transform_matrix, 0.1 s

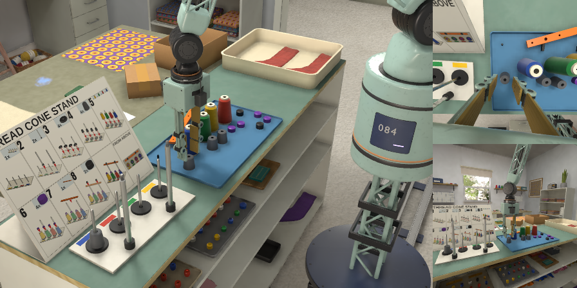R 502 -521 72, 0 0 -100, -99 12 0, 47. Base. Camera 1592 202 931, -73 -42 -54, -50 87 1
matrix: -0.125 -0.992 0.002 0.502 -0.992 0.125 0.003 -0.521 -0.003 -0.002 -1.000 0.072; gripper: 0.047
base: 0.000 0.000 0.000

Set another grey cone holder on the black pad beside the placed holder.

matrix: -0.125 -0.992 0.003 0.502 -0.992 0.125 0.002 -0.521 -0.002 -0.002 -1.000 0.048
